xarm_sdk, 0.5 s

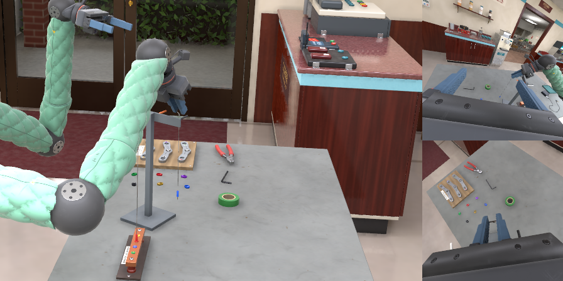R 739 274 1107, 26 53 -81, 90 -43 0, 17. L 504 539 1265, 94 -28 -18, -27 -96 9, 110. Camera 1018 -1559 1684, -9 94 -34, 99 12 5
right.set_servo_cartesian([739.2, 273.5, 1106.7, 179.7, -36.2, 64.8])
right.set_gripper_position(130)
left.set_servo_cartesian([504.0, 538.6, 1265.1, 153.7, -78.3, 10.4])
left.set_gripper_position(850)

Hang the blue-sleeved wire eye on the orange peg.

right.set_servo_cartesian([712.3, 273.0, 1106.8, 180.2, -36.4, 64.5])
right.set_gripper_position(84)
left.set_servo_cartesian([504.2, 538.8, 1265.0, 153.9, -78.4, 10.2])
